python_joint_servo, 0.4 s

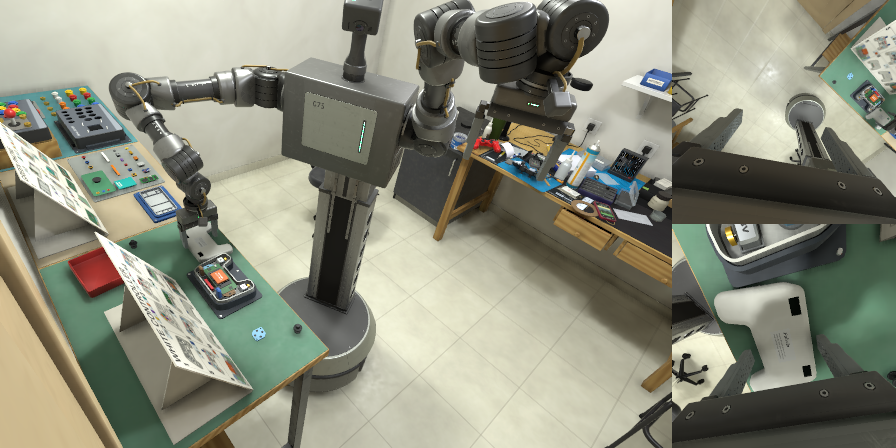R joints 91 48 -124 125 -62 -18 -81, 378 -324 34, 0 0 -100, 89 -45 0, 88. L joints 146 -6 141 61 -80 115 69, 481 412 617, 0 0 -100, 0 -100 0, 110. Torso joints 812. Camera 1126 328 914, -74 -21 -63, -37 92 12
right.servo_j([1.582, 0.846, -2.158, 2.179, -1.075, -0.312, -1.419])
right.gripper.move(0.088)
left.servo_j([2.550, -0.099, 2.454, 1.056, -1.388, 2.009, 1.210])
left.gripper.move(0.110)
torso.move(0.812)

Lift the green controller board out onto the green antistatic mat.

right.servo_j([1.648, 0.804, -2.125, 2.206, -1.129, -0.241, -1.337])
right.gripper.move(0.043)
left.servo_j([2.549, -0.097, 2.454, 1.054, -1.388, 2.009, 1.210])
